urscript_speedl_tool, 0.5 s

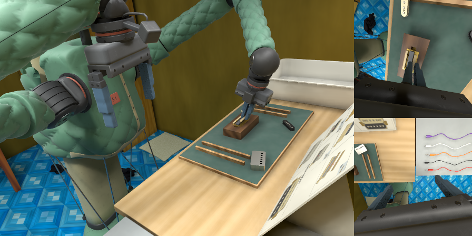R -110 186 448, 0 100 0, -47 0 -88, 110. L 188 442 845, -24 95 20, 73 31 -61, 5. Camera 515, -6 45 89, 99 13 0

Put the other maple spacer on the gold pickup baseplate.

speedl(in_tool([0.000, 0.000, 0.000, 0.00, 0.00, 0.00]), a=5) # right
rq_move(0) # right
speedl(in_tool([0.000, 0.008, 0.023, 0.00, 0.00, 0.00]), a=5) # left
rq_move(254) # left
